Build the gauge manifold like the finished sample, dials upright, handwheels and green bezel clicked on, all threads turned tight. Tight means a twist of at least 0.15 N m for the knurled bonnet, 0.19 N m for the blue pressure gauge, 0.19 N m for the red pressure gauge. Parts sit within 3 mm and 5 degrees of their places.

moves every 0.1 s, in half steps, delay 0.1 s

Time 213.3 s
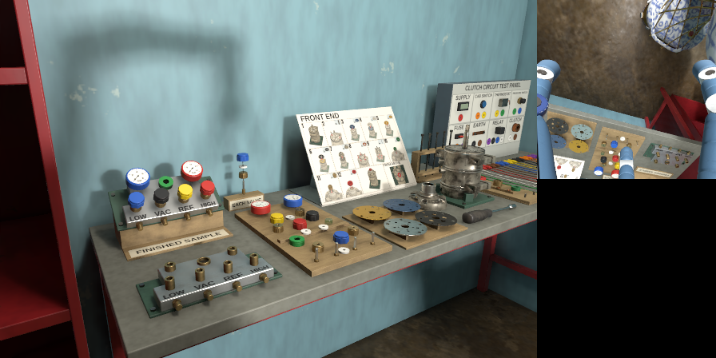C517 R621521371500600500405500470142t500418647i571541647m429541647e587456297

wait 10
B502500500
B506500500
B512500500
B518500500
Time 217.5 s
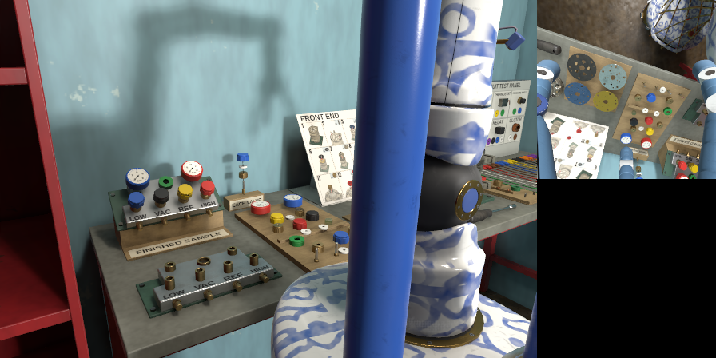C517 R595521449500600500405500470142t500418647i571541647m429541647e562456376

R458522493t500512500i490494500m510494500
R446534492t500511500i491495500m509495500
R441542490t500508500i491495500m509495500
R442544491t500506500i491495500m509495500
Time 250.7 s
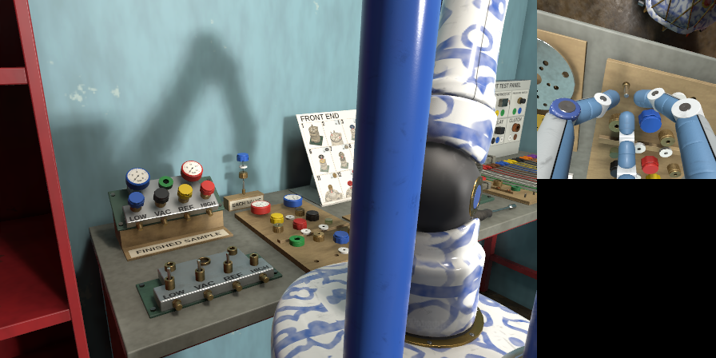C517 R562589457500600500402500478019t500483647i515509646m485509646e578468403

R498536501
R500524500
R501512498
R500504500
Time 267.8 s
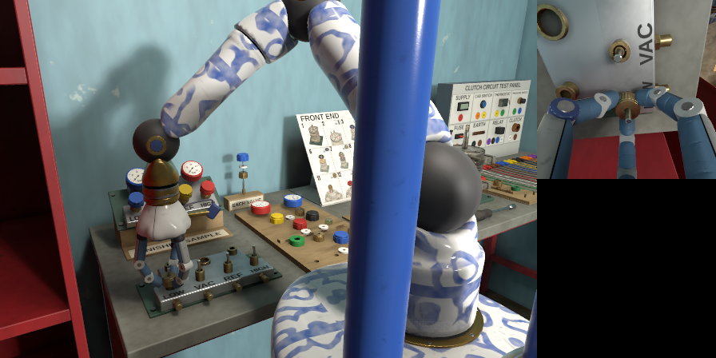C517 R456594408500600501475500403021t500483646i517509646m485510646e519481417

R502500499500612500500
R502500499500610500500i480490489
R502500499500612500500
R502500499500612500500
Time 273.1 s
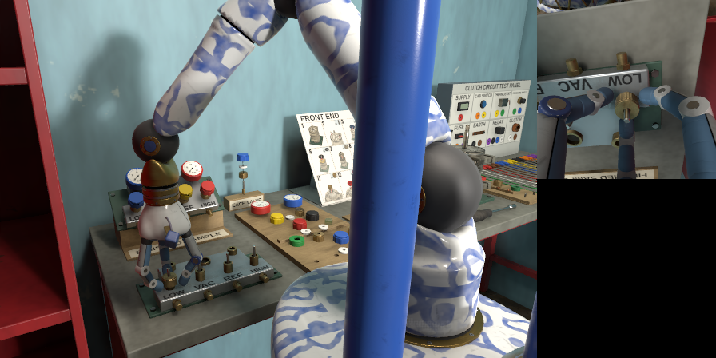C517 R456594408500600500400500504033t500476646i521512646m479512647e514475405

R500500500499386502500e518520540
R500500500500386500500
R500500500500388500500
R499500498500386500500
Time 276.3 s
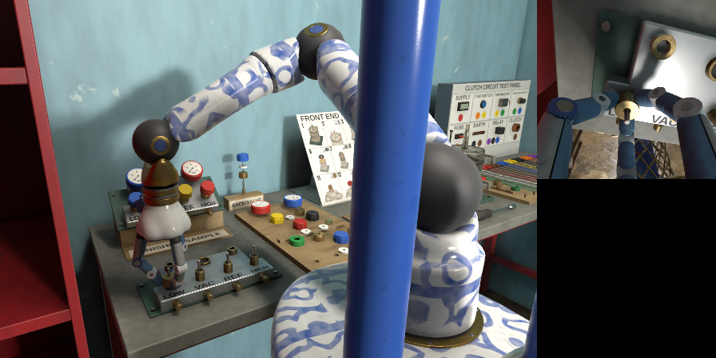C517 R456594408500600500599500513020t500482646i517509646m484510646e525496432

R500498500500606500500t500515492i479490488m520487488
R502498501500610500500t500517491i476489486m522486486
R502498501501612498500t500519489i474488483m524484483
R500498500501612498500e487472472
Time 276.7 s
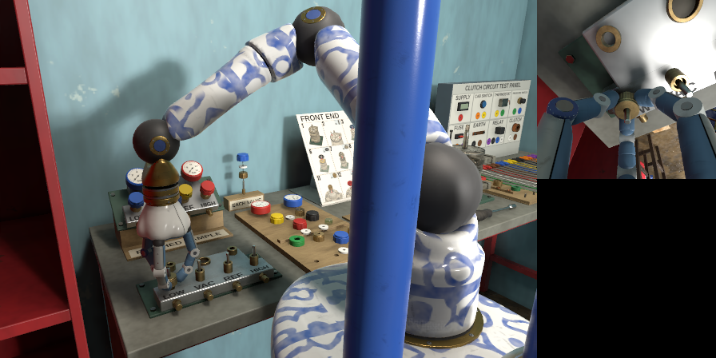C517 R456594408500600500580500440020t500482646i517509646m485509646e523490427

R501498498500612500500i475488484
R501498498500612500500i475487484
R501498498500612500500
R500498500500612500500
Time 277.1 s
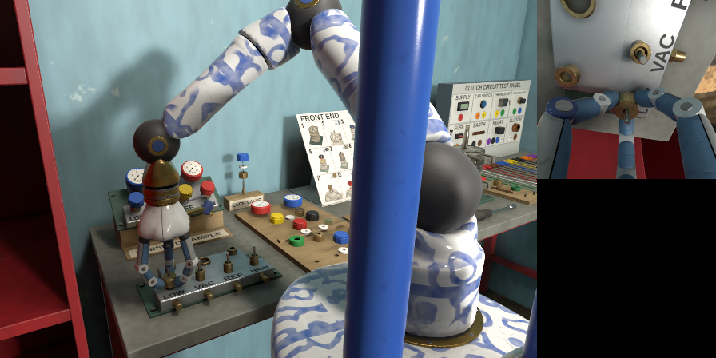C517 R456594408500600500508500400020t500482646i516509646m484509646e520484420

R500498500500610500500
R500498500501610498500
R500498500501612498500
R500500500500612500500e487484472
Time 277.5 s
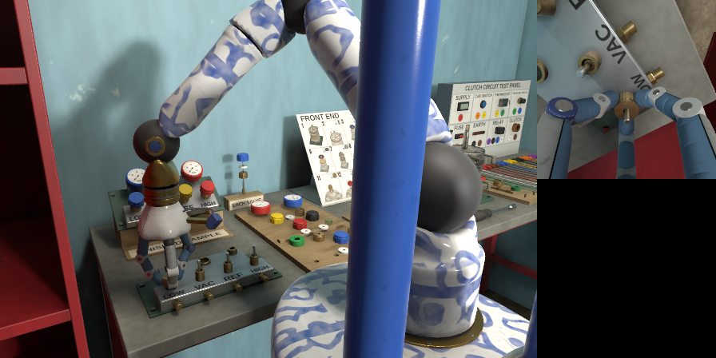C517 R456594408500600500431500428020t500482645i516509646m484509646e517478412

R502500501500610500500
R502500501500612500500
R500500500500612500500
R500500500500612500500
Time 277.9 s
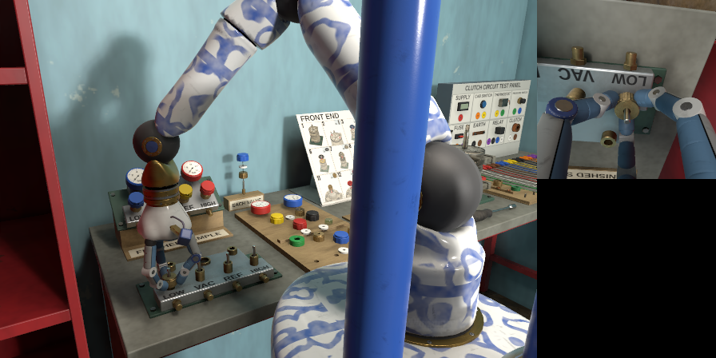C517 R456594408500600500400500503020t500483645i516509646m485509646e514475405

R500500500501610498500
R500500500501604498500
R502500501502590501500
R502500501502554501500
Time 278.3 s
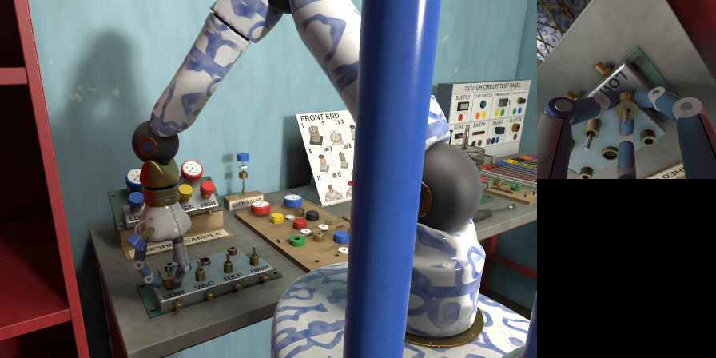C517 R456594408500600500434500575020t500482645i516509646m485509646e510473398

R500500500500518500500
Rt500517492i477490487m521487487
Rt500513494i481493490m517489491
Rt500510495i486494493m513492493
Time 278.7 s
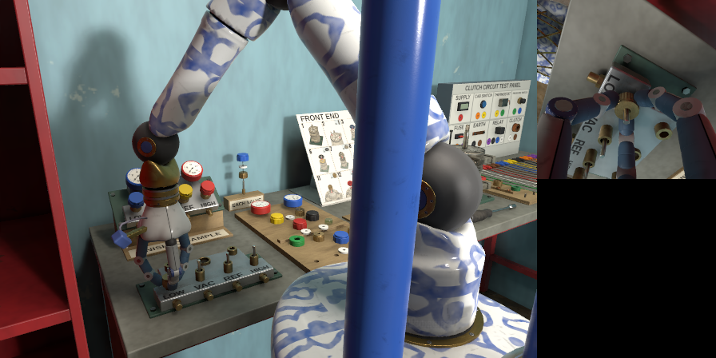C517 R456594407500600500454500589020t500482645i516509646m485509646e510472396

R501500502t500504499i495498498m505497498
Rt500499500i501500500m500500499
Ri501500500m499501500
Rt500499500i501501500m499501500
R500500500t500498500i501501500m498501500
Rt500498500i501501500m498501500
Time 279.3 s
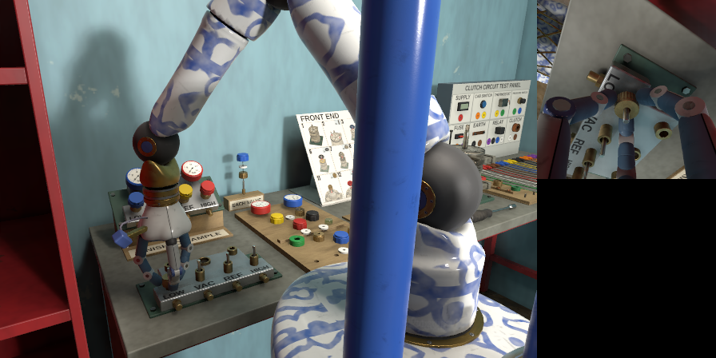C517 R456594408500600500454500589026t500479646i519510646m482510646e510472396

Rt500498499
Ri501501500m498501500
Rt500499500i501501500m498501500
R500500500500494500500t500499501i501501500m498501500
R500498500500462500500t500499501i501501500
R500496500500426500500
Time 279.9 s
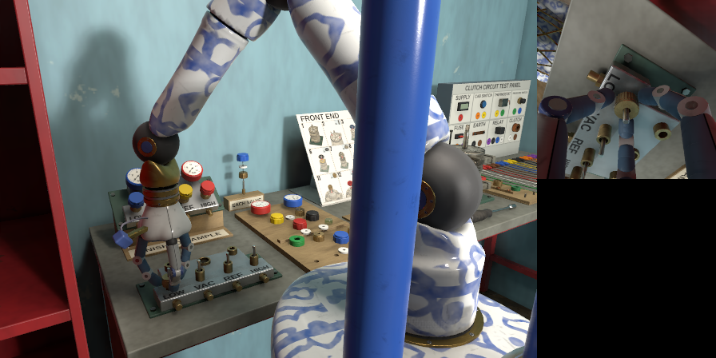C517 R456594408500600500449500586031t500477646i520511646m480512646e510472396

R500498500500402500500t500499500e516508533
R500500500498390499500
R500500500498386499500
R500500500500388500500
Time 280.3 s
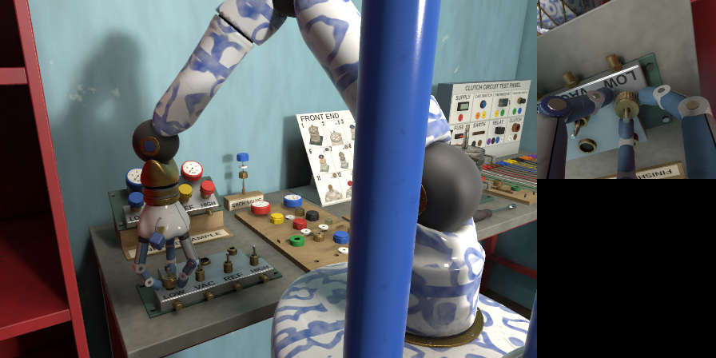C517 R456594408500600500404500528032t500476646i521512646m479512646e513474403

R501500498500386500500
R500500500500388500500
R500500500500388500500
R500500500500386500500
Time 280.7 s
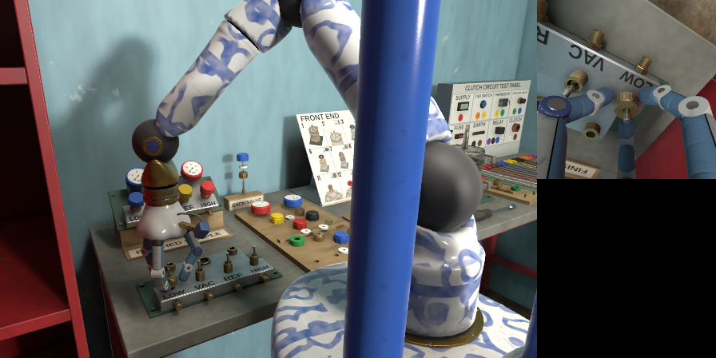C517 R456594408500600500416500446032t500476646i521512646m479512646e516477409

R500500500498388499500e518526542
R500500500498388499500
R500500500499386502500
R501500498499386502500
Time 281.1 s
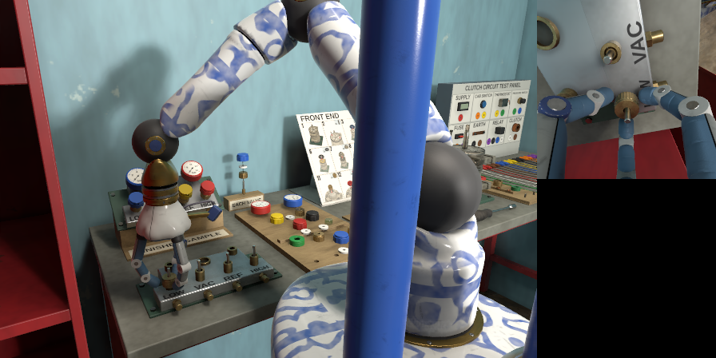C517 R456594408500600500485500401032t500476646i521512646m479512646e519482418

R501500498500388500500
R500500500500386500500e513532535
R500500500500386500500
R500500500500388500500
